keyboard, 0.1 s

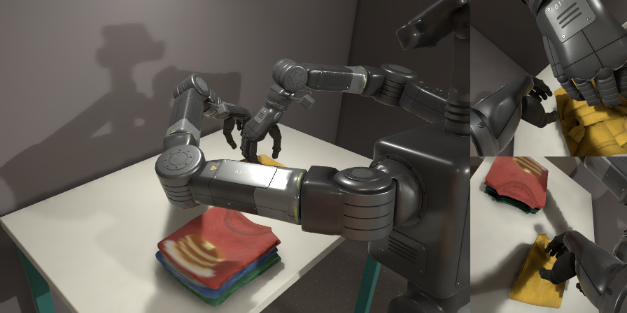R 94 522 945, 20 97 12, -88 23 -42, 36, tips 15 21 124, 21 72 125, 4 72 126, -13 72 122, -28 75 110. L 30 522 1046, 19 97 12, -79 23 -57, 35, tips 15 -22 124, 21 -72 125, 4 -72 125, -13 -73 122, -28 -74 110. Base. Camera 629, 1 48 88, 100 -3 0

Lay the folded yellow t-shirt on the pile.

R> d6 f2 w4 L> d7 f1 w4 k1 j1
